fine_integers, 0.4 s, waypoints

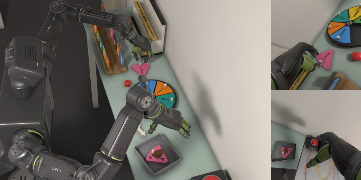R 534 -216 322, 0 0 -100, 100 0 0, 96, tips 15 -12 123, 21 106 124, 4 106 125, -13 107 122, -28 104 102. L 500 391 56, -1 0 -100, -98 21 1, 26, tips 15 -26 124, 24 -67 125, 6 -68 125, -10 -40 66, -21 -39 60. Camera 340 -1017 1478, 6 65 -76, 100 -7 2
53379,-21612,32220,-22214,-22214,44,9600,1495,-1195,12309,2112,10564,12424,394,10617,12530,-1255,10667,12163,-2816,10435,10223,50044,39084,5639,19686,-24312,-71,2610,1497,-2638,12407,2394,-6733,12513,583,-6763,12500,-1021,-3996,6641,-2109,-3865,5979

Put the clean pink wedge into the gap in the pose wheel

53375,-21617,32218,-22213,-22216,25,9600,1493,-1193,12310,2112,10562,12425,393,10616,12531,-1256,10666,12164,-2816,10434,10224,49623,39331,3839,19723,-24360,4,1819,1547,-3088,12357,2343,-6586,12512,583,-6563,12500,-1024,-4049,6539,-2091,-3912,5881
